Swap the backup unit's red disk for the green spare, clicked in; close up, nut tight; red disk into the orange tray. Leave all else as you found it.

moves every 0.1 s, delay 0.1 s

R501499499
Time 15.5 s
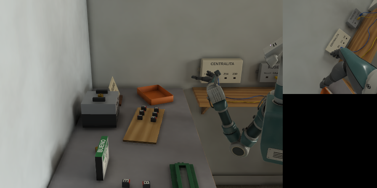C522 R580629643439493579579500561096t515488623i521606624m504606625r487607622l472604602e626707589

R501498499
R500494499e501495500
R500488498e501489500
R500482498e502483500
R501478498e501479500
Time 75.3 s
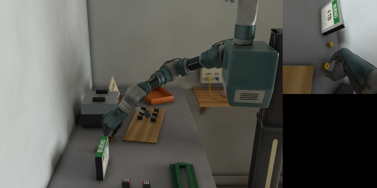C522 R464667544469591526436500423016t515525624i515568625m507545565r490542558l478540553e538615620

R501459499m500500506r499500503l500499504
R501455499t500497500i500503500r500498506l500499503
R501456499m499500505
R501461499m499499504l500500502
R501467499m500500502r500500502e495483502
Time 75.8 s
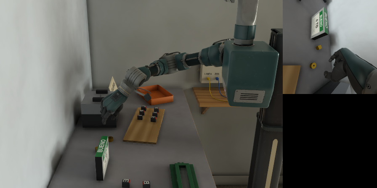C522 R465646544469591526436500423023t515521624i515573625m506544572r490540564l478539556e536607622

R501476499m500500502e496485502
R501483498m500500501l501500502
R501491499
hold
hold
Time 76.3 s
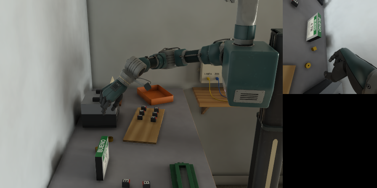C522 R465637544469591526436500423023t515521624i515573625m506544574r490541566l479539559e534600623

hold
hold
hold
R500500499
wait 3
Rt500499501i500502500m500500501
Rt500492502i501510502m500501510r500498505l500499502
Rt500481502i502520502m498514535r499501526l501497515
Rt500473499i503523499m497537547r497526550l499509538
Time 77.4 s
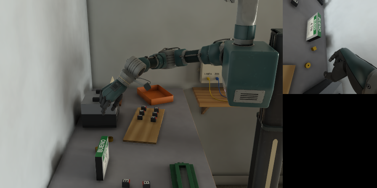C522 R464637544469591526436500423027t515518625i515577626m506543576r490540567l479539560e534600623

Rt500475497i505522497m498558539r496559550l494542546
Rm500544518r498559530l491563529
Rm501530502r500537508l494552507
Rm500512499r501518498l498529493
R501500499r500510498l500511495
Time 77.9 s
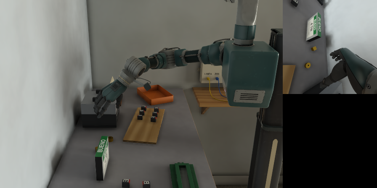C522 R464637544469591526436500423096t515488623i520603625m504599626r487597623l472593607e534600623

R501495499t500505501i500495500m500492500r500498498l501484504
R501485499t500511502i500489501m500488500r500490499
R500475500t500514501i500490500m500488500r500489500l501496502
R500471502500498500500t500513500i501494499m500489500r500489500l500504500
R497473509500494500500t500510500i501493499m500488500r500488500l500499500
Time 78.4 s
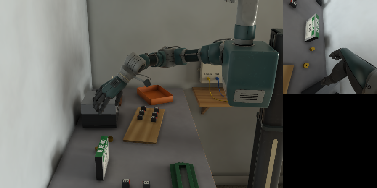C522 R464632545469591526436500423081t515498625i520593627m504595625r487595621l473586609e533598623

R494480518500490499500t500511500i500489500m500488500r500488500l500488501
R491488526499487499500t500512500i500489500m500488500r500488500l500485501
R489495530499484500500t500510500i500489500m500488500r500488500l500489500
R488499532500483500500t500510500i500489500m500495500r500495500l500494500
R488500532500482499500t500507500i500495500m500495500r500495500l500497500
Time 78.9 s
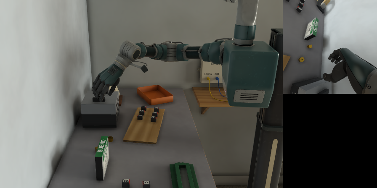C522 R460623554465592519452500412048t515515624i521580626m504577625r487577622l472577609e538593630

R488499531500482499500t500503500i500495500r500497500
R488499531500482499500t500499500i500498500m500499500
R488499532500483500500t501504499i500495499m500498499
R488499531500483500500t500502500i500499500m500499500
R489501528500484500500t500504500i500498500
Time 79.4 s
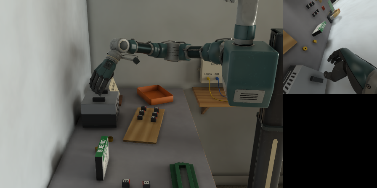C522 R453623571462592507481500402036t515520624i521571625m504572625r488572622l472574609e541594633

R491505523500486499500t500500501i500501500
R494509516500490499500
R497513508501495500500t500499500e497500497
R500511502e499502499
R501505500e501502500
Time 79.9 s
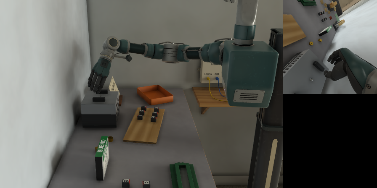C522 R448627581463593499502499400034t515523625i521571625m504571625r488572622l472574609e539595631

R501501499500500500500
hold
hold
R501507499t500502500r500497500l500497500
R501515499t500506499i500498500m500498500
